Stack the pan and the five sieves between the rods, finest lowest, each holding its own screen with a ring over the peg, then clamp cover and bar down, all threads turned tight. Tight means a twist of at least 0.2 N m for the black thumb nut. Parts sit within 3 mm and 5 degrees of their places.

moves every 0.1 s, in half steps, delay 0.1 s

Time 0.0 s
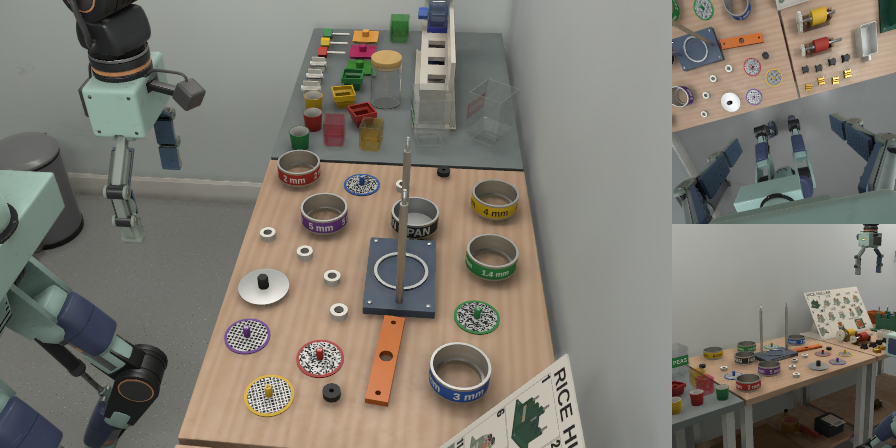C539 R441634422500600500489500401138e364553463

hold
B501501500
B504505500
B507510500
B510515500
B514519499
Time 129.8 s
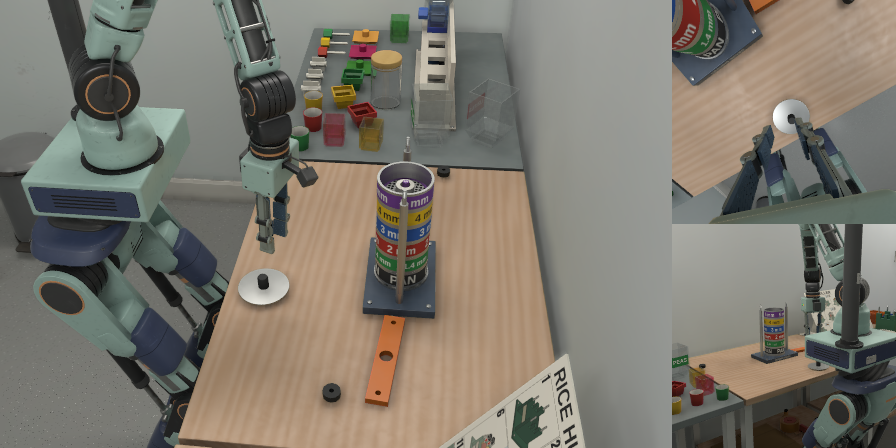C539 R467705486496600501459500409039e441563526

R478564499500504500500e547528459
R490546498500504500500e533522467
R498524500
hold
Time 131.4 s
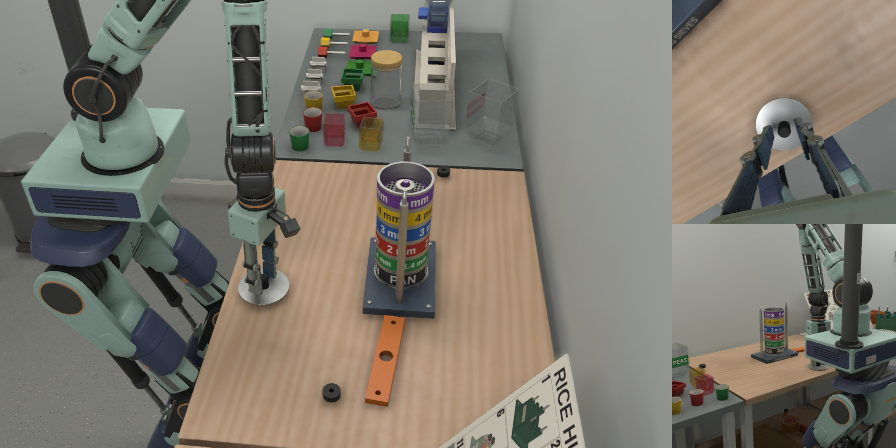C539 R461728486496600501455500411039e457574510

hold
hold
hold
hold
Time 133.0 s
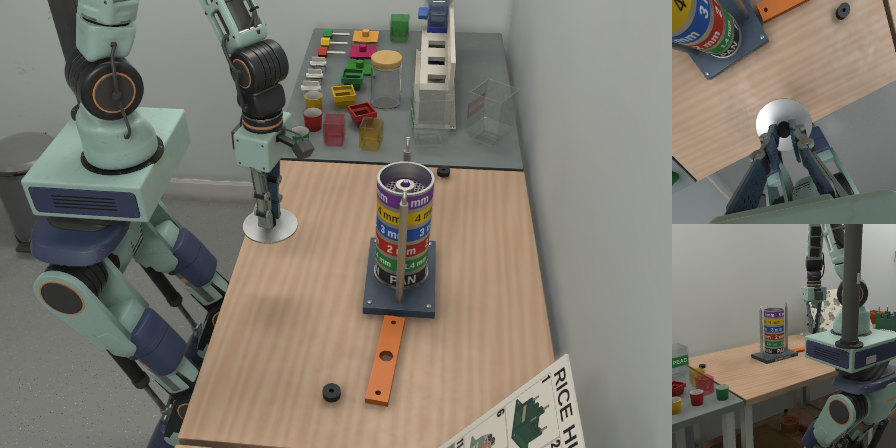C539 R469688486497600501465500406019e426556527

R574426505500492500500
R580430506500492500500
R584438507500492500500e536514526
R590442508500492500500
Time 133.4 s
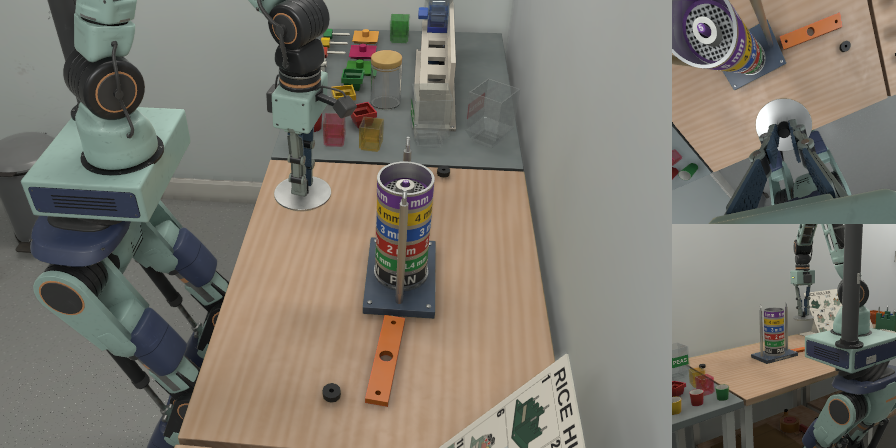C539 R485672488497600501472500404019e424556528

R596454509500494500500
R598466507500496498500
R602478508
R602488510500498498500
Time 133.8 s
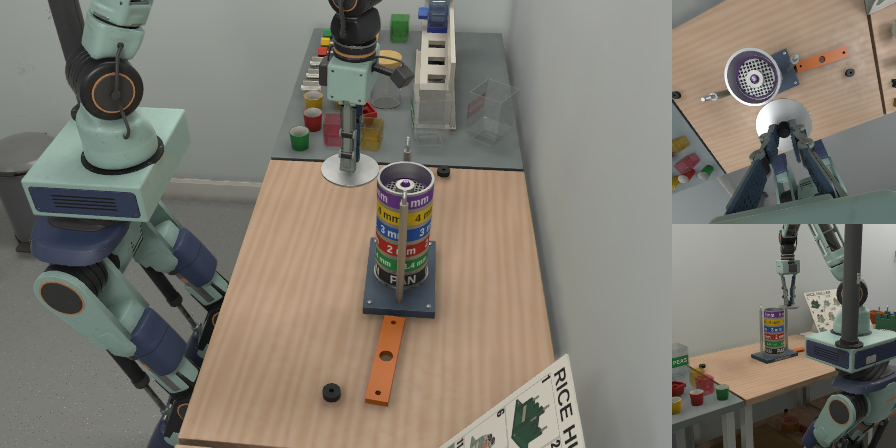C539 R506662490496600501475500403019e437562533

R592496508
R576502506e558542505
R550508504
R530514503
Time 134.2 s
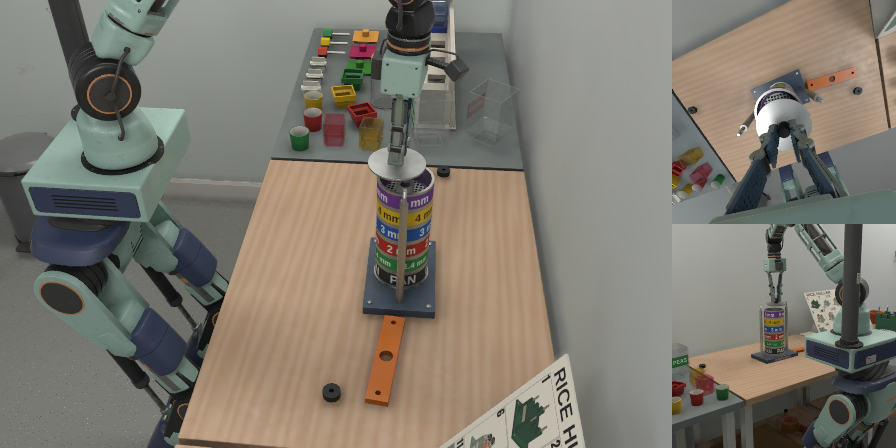C539 R525662491496600501476500403019e452571534

R512510500
hold
hold
hold
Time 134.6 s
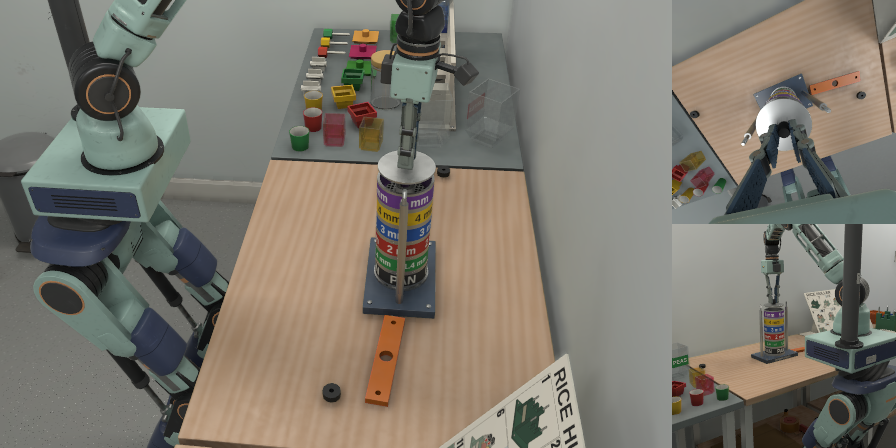C539 R527664492497600501476500403019e456574534

R500512500
R500524500
R500526500
R500522500500500500513
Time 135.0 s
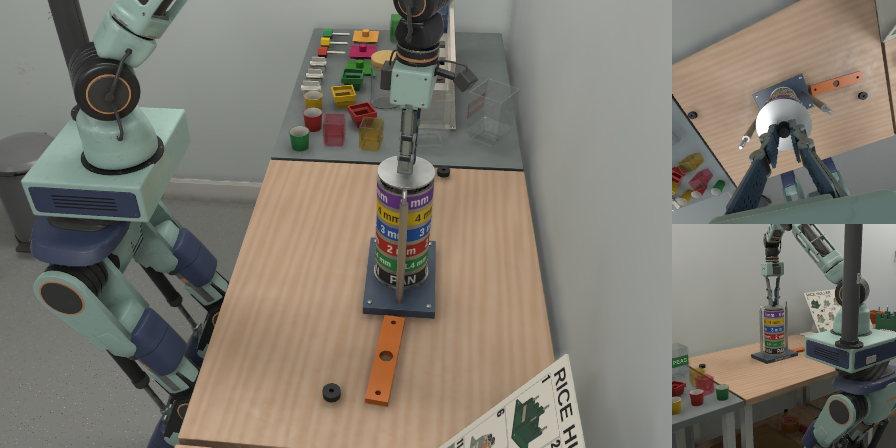C539 R527667492497600501476500403019e456575534

hold
R500504500
hold
hold
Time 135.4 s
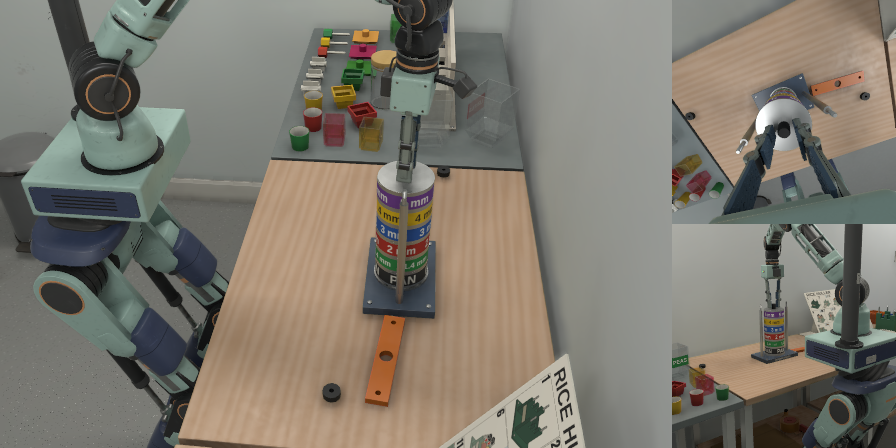C539 R527669491497600501476500403032e457575534

hold
R498476500
R498452498500496500522
R498440490500484500500
R495444477500472500500
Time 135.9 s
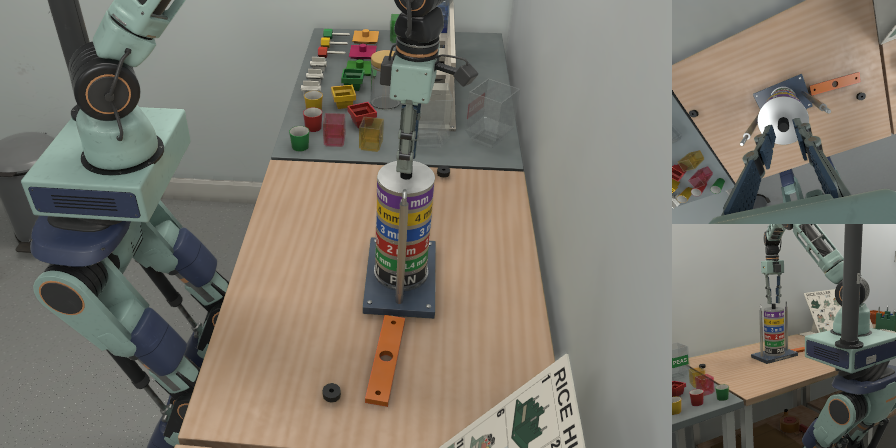C539 R527663491497600500479500402037e455574534

R492460460500464498500
R488478444500462498500
R485500425500462498500e505500466
R485514415500464498500
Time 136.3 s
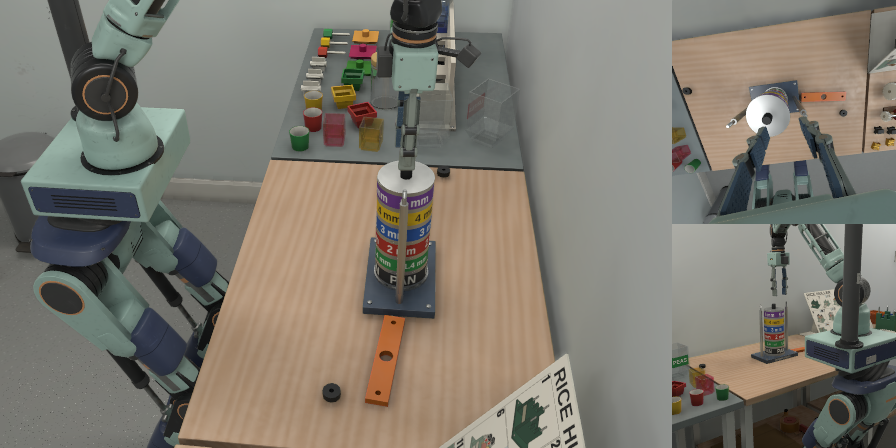C539 R525655481498600500506500400054e453571528

R483522410500464498500
R482526408500462498500
R481534412500462498500
R484538419500464498500
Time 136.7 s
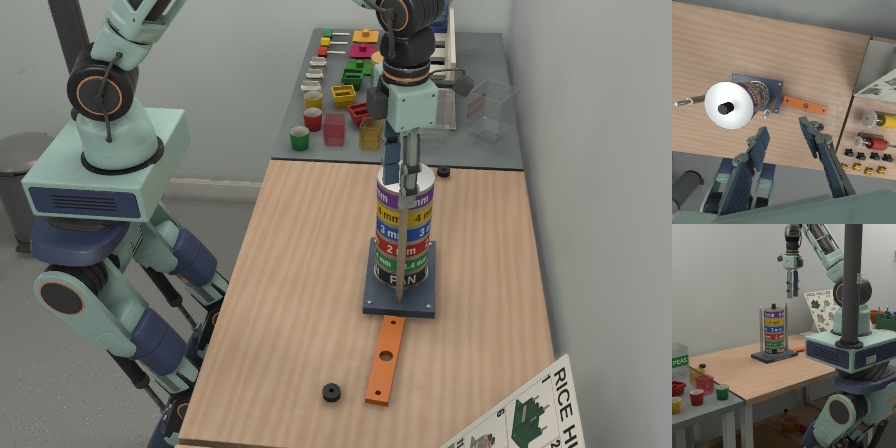C539 R521661461499600500534500406054e455572518

R486544431498464500500
R489552442498462500500
R491564454500462498500e519522469
R494572463500462498500
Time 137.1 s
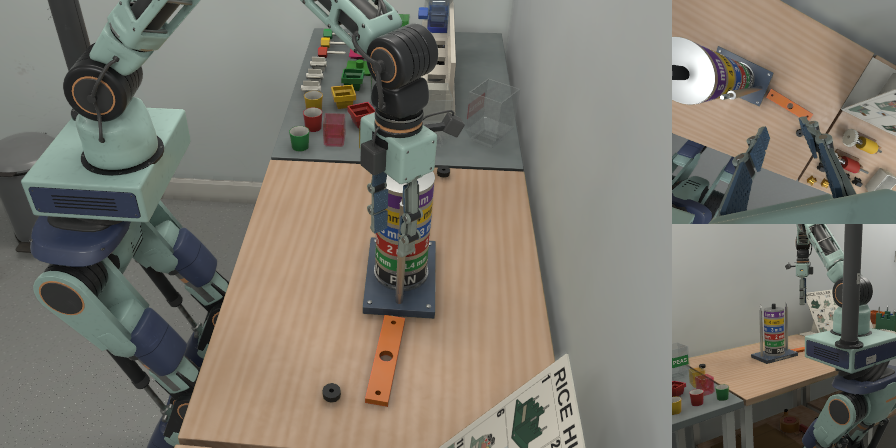C539 R518671447499600500559500419054e459576507

R496582475498462500500
R498588488498464500500
R497594495500464500500
R498596498500464498500
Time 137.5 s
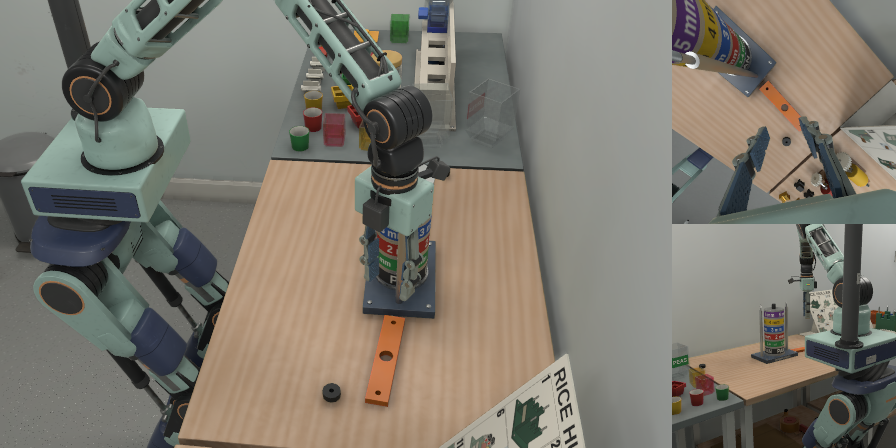C539 R517690442499600500579501439054e463582501

R500596500498462498500e525536482
R500596500498464500500
R502590502500466500500
R500580500500470498500
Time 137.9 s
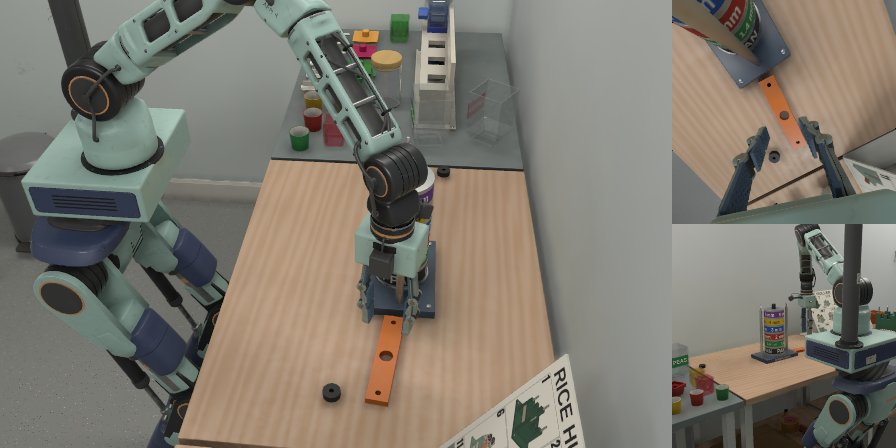C539 R517712442499600500593501463054e469590496

R500558500500478498500
R500538500498486500500
R500518500498492500500
R500506500
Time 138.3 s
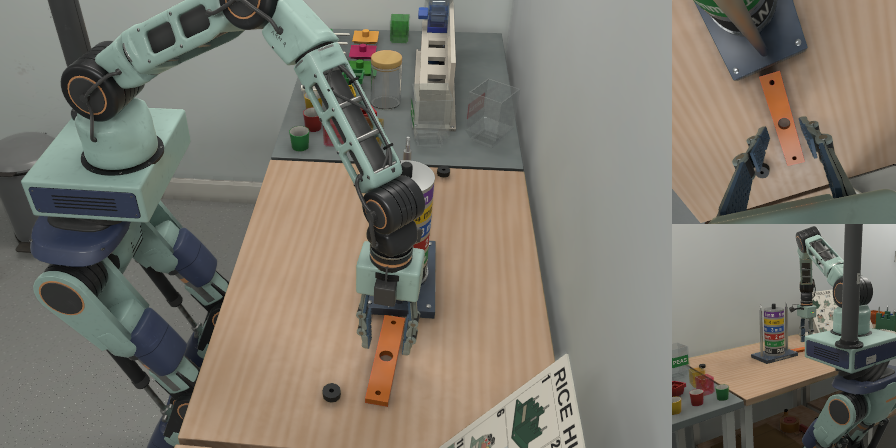C539 R517723442499600500597500478054e472596491

hold
hold
R500516500
R500534500
R500538500502502498500
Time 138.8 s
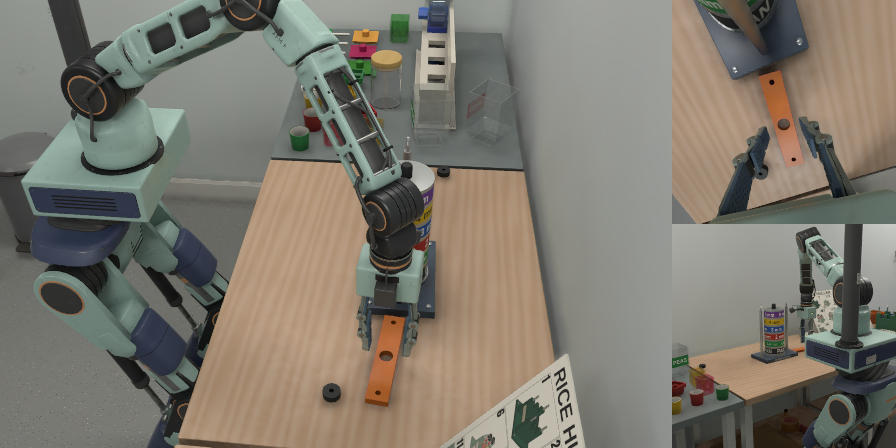C539 R517725442500600499598500478054e472597491

R500530500
R498518500
R500506500
hold
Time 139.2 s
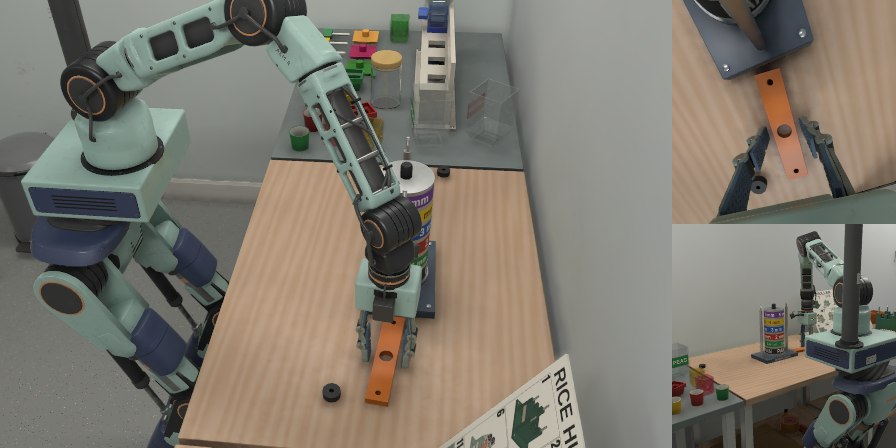C539 R517731442500600500597500477054e473601489

R500498500500500500460
R500500500500500500460e505502507
R500500500500500500460
R500500500500498500460
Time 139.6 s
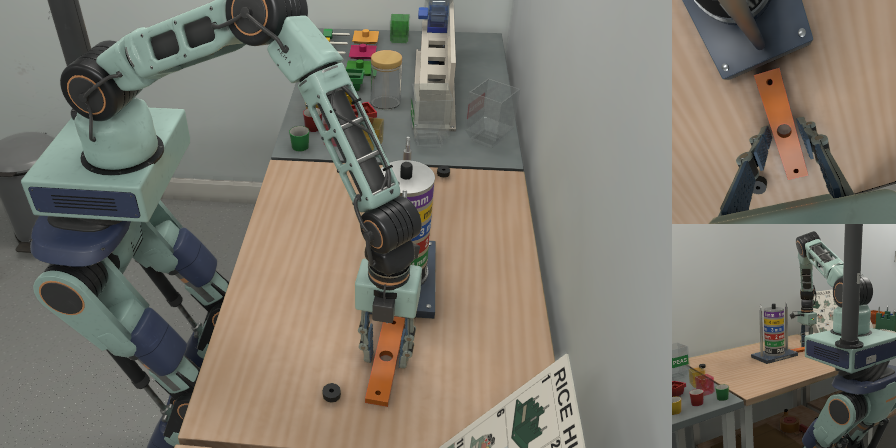C539 R517731442500600500597500477041e474601489

R500500500500500500463
hold
hold
hold
R500474500500498500500
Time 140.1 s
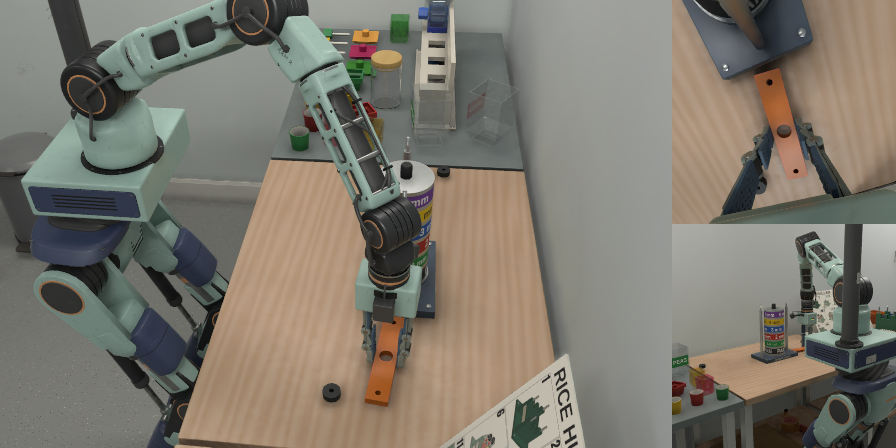C539 R517731442500600500597500477037e474601489

R500444500
R500412500
R500396500500498500500
R500386500e468446525
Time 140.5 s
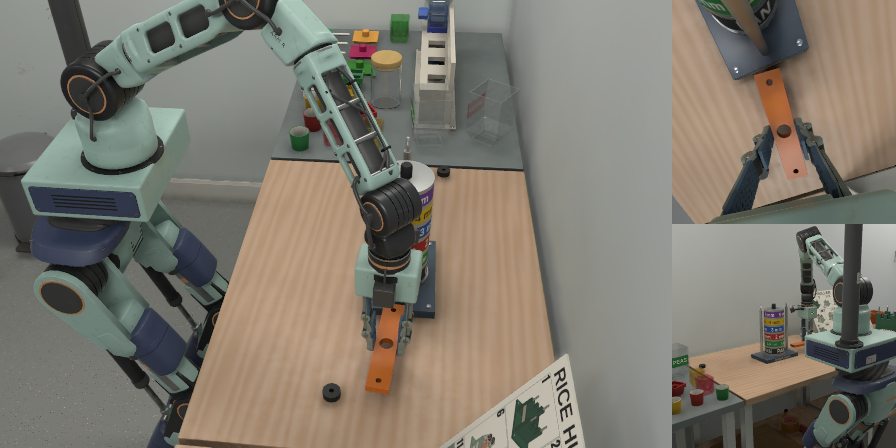C539 R517721442501600500598499478037e471595491

R500384500500498502500
R502388502500496502500
R500388498
R500390498500498500500
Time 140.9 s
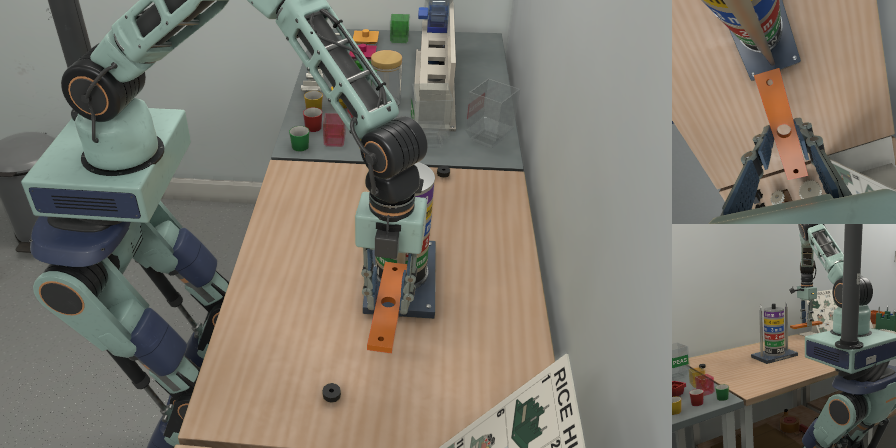C539 R517696442500600500598500480037e463583497

R500388500500498500500
R501388504500496500500e473470516
R500390510
R502398527500498500500
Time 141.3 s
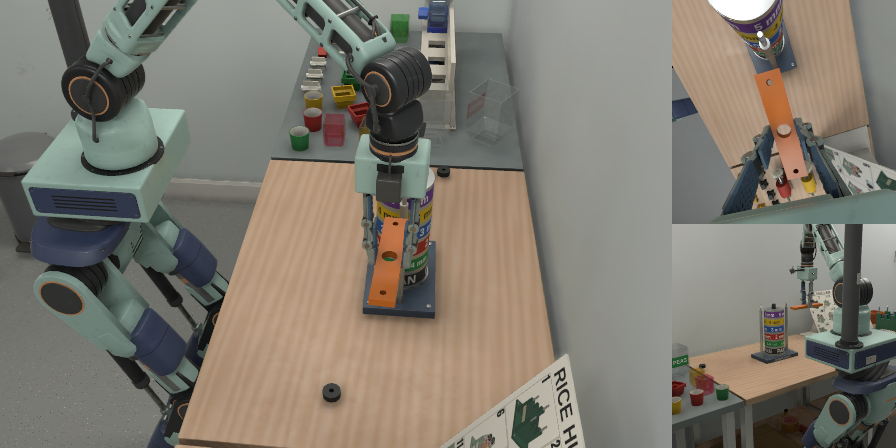C539 R517671442501600500598499482037e456575500

R503406549500496500500
R503430575
R503454596502496500500
R504476606
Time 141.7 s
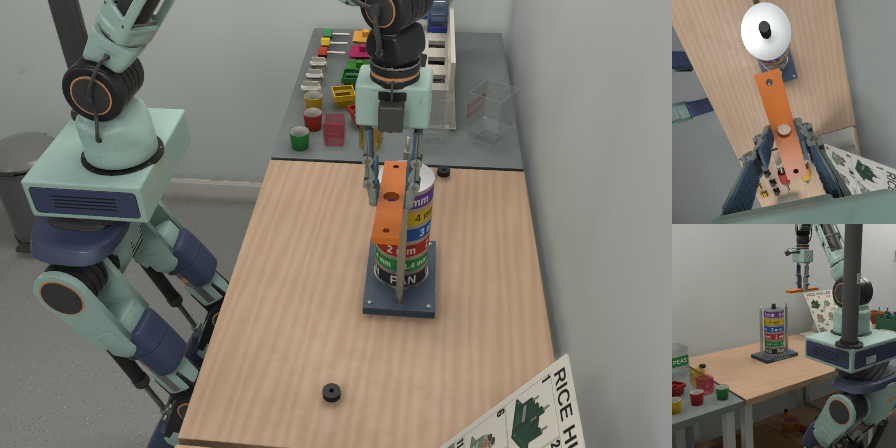C539 R518651452501600499599499484037e448568506

R503492610502498502500
R504502608500498502500e475484545
R504508608500496500500e477486541
R502524593e485490530
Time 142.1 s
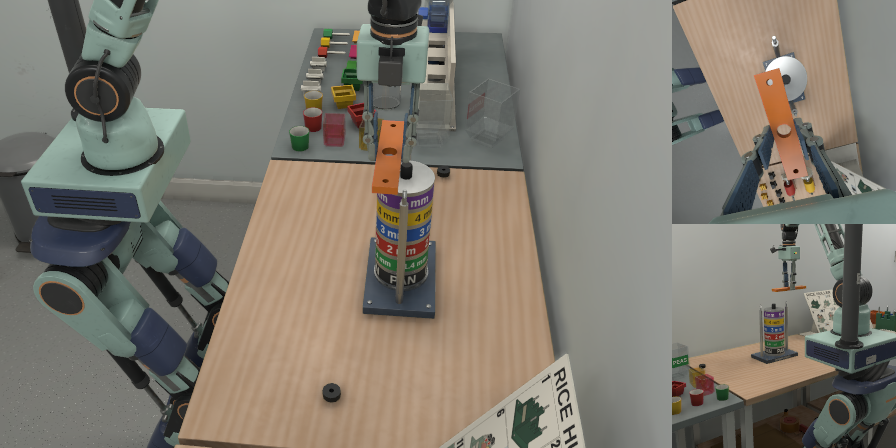C539 R519649476500600499599500487037e441563515

R501540573502498500500
R502544543
R502538516
R500522502
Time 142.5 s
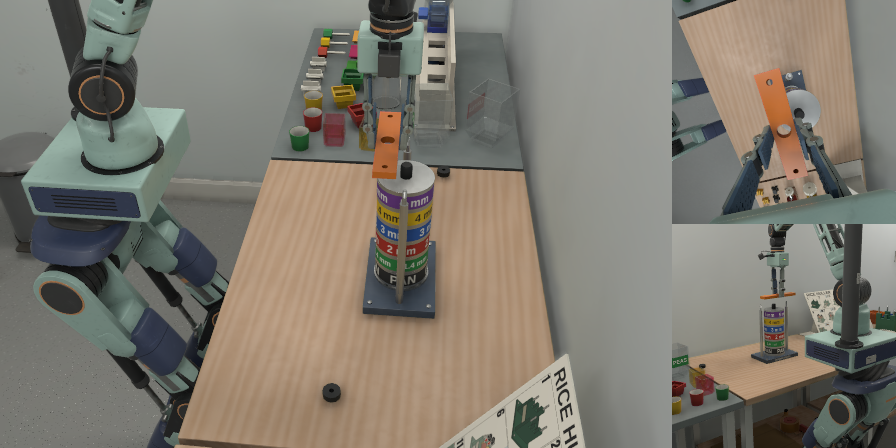C539 R519656492500600500599500488037e439561521

hold
hold
hold
hold
R518504499
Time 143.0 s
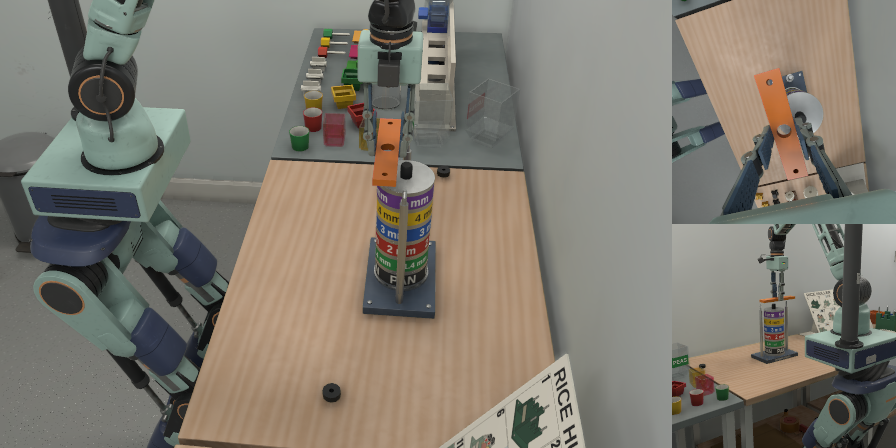C539 R519659493500600500599500488037e440562521

R535510495
R539512494
R531512497
R516514498
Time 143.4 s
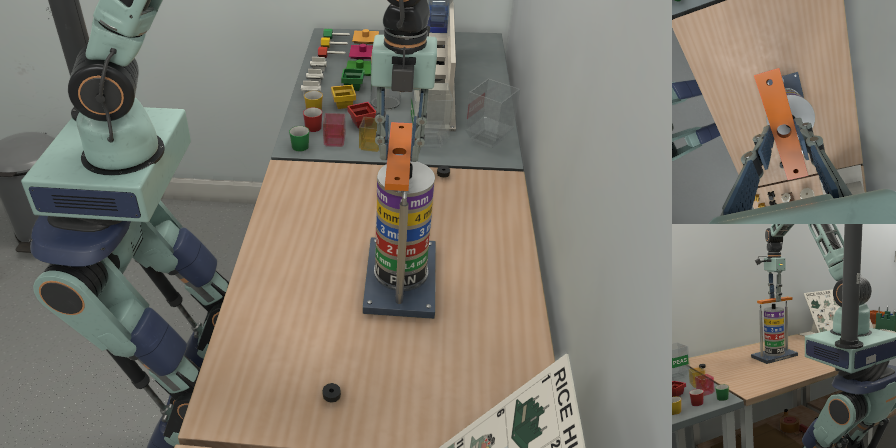C539 R525661492500600500599500488037e446565520

R506518499
R500510500
hold
hold
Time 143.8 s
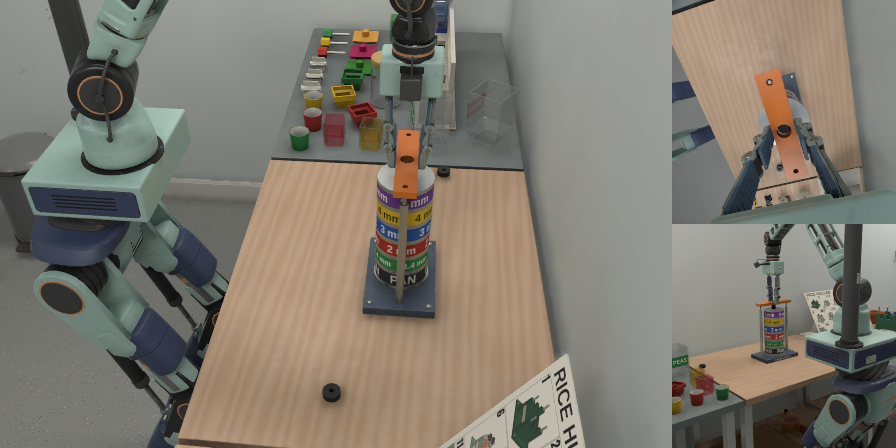C539 R527665491500600500599500488037e449567520

hold
R500510500
R500520500
R500524500
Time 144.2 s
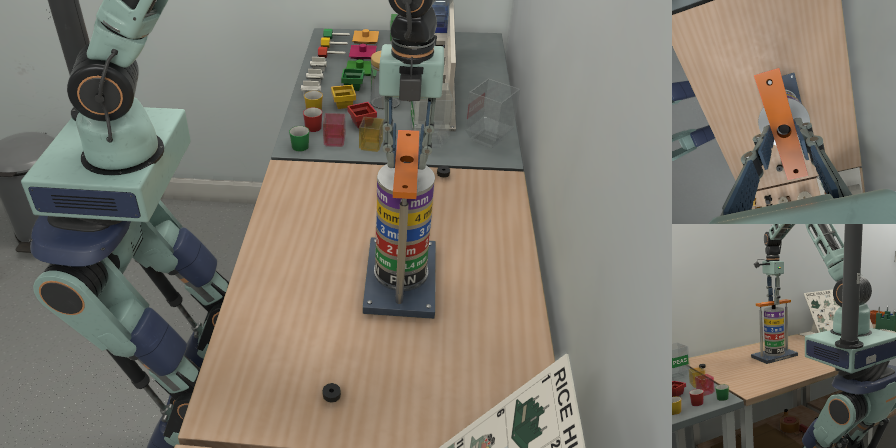C539 R527665492500600500599500488037e449567520

R500522500500500500510
R498514500
R500504500
hold
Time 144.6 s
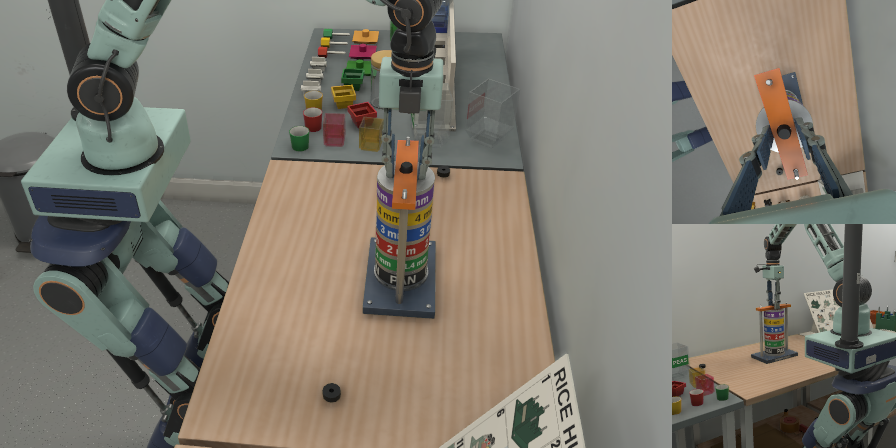C539 R527670492500600500599500488045e450568520

hold
hold
R500476500
R498450498
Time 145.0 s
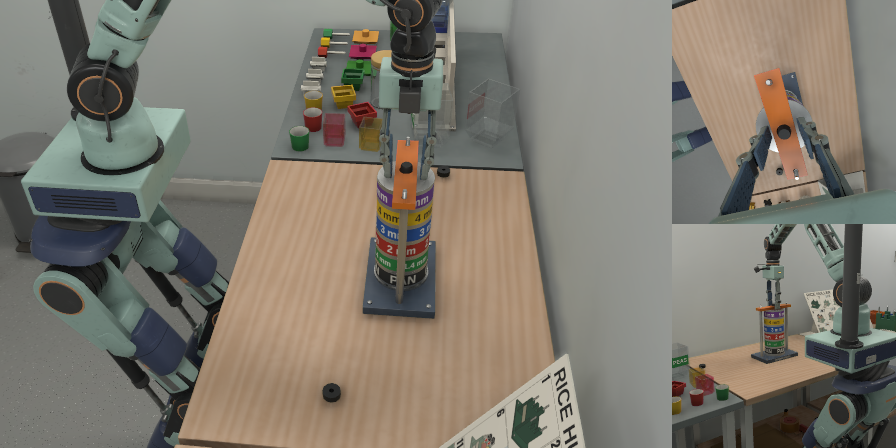C539 R527670492500600500599500488047e450568520

R496432487e482488501
R494430471500502500500
R488456446500506500500
R482492420500508500500
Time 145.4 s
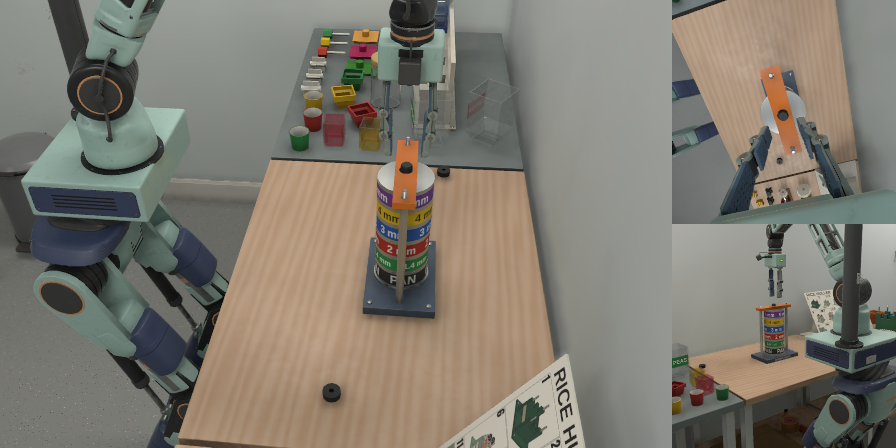C539 R526655487501600500599499487047e446565519

R480524410500508500500
R479544412500510500500
R477556413500510500500
R476558419500510500497
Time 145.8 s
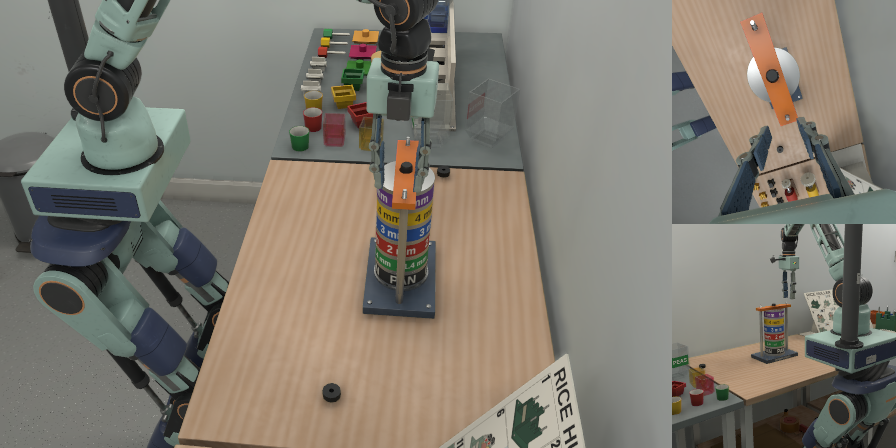C539 R522662468500600500598500480047e448567513

R471566423500514500500e525522471
R469570428498516500500
R465574436498516500500
R464578442498516500500
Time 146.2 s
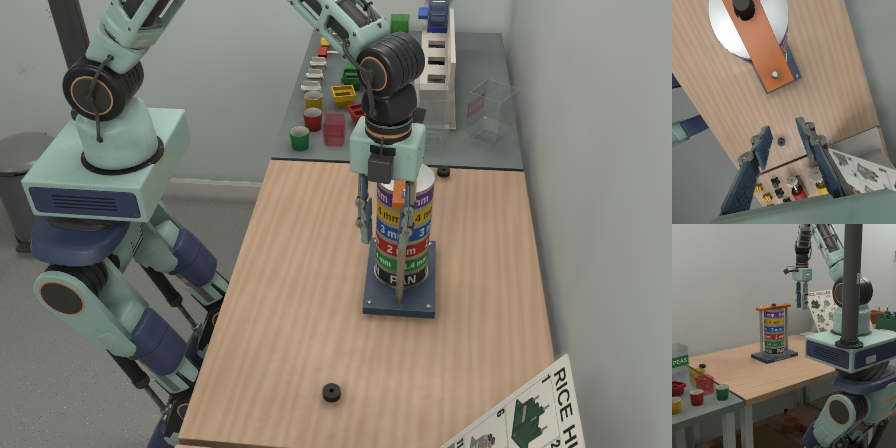C539 R515677451500600500595500470044e454572505

R464582448498516500500
R461584451500518500500
R461584451500518500500
R461584451498518500500e526536465
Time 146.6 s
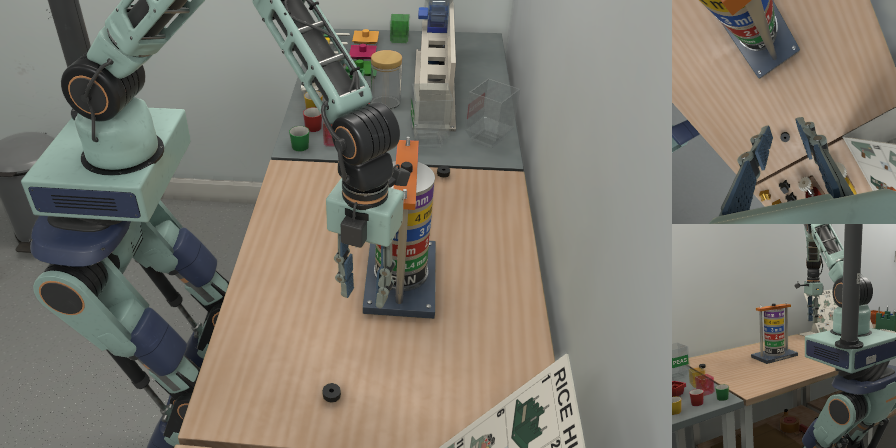C539 R507695439500600501591500458044e458577497

R463582452498518500500e524540465
R463582452498518500500e519542458
R464576456500516500500e515540456
R469564463500514500500e512536461
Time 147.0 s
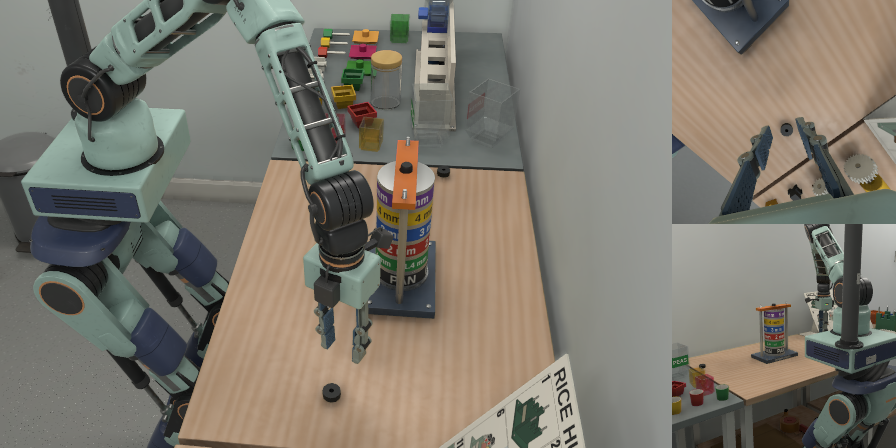C539 R498713429500600500584500446044e463586488

R478550472498510500500
R489532482498506500500
R493516491
hold
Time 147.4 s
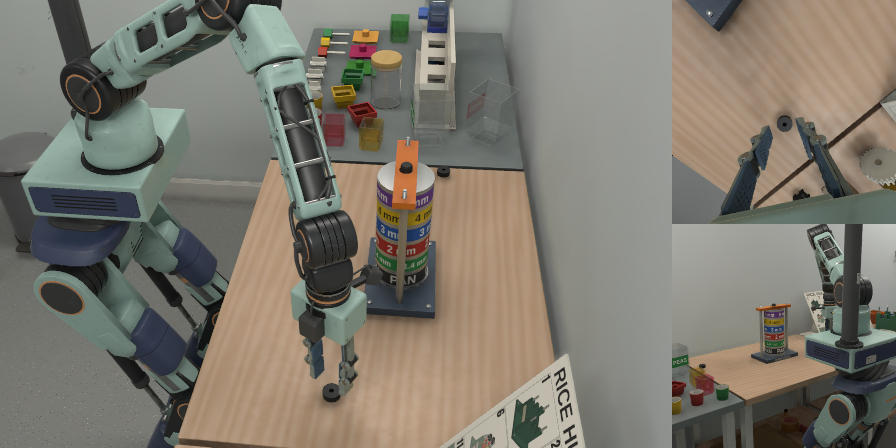C539 R494723423500600500580500440044e465593482

hold
hold
R502516500
R502534500
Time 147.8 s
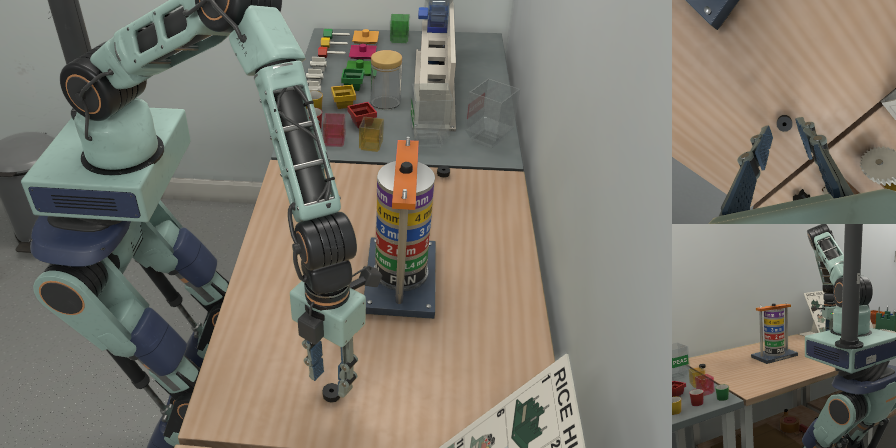C539 R494723423500600500580500440044e465593481

R500540500
R500530500500500498500
R500518500
hold
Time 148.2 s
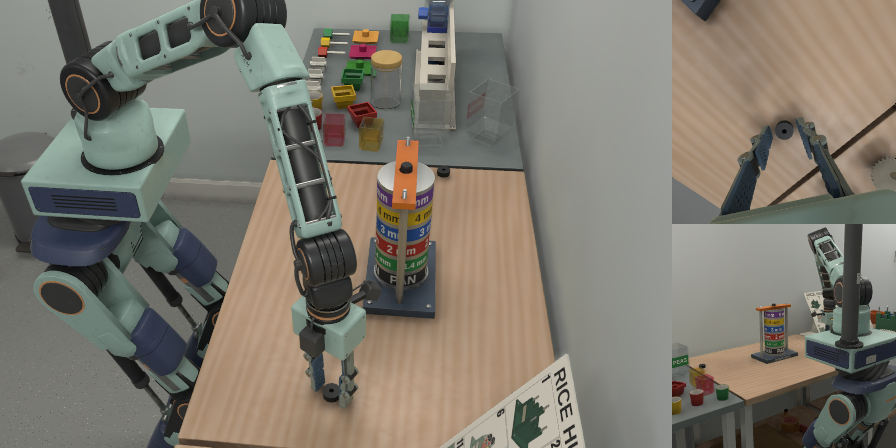C539 R494731423500600500580500440044e467598479

hold
R500498500500500500460
R500498500500500500460
R500500500500500500460
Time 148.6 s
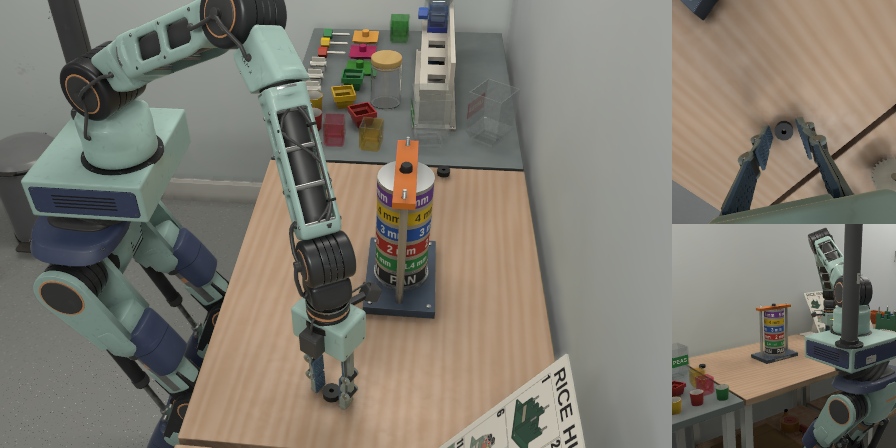C539 R494731423500600500580500440040e467598478

R500500500500500500465
hold
hold
hold
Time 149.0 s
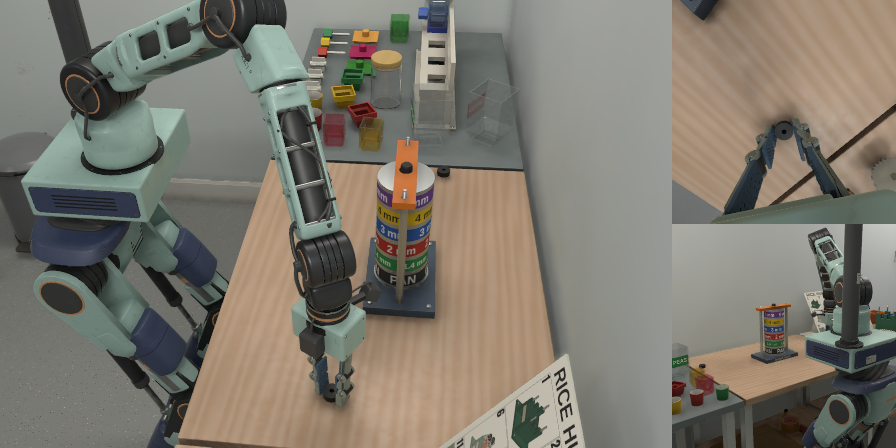C539 R494731423500600500580500440029e467598478

hold
R500476500500494500500
R500450502500488500500
R500424502500480500500e480456523
R500406500500472500500
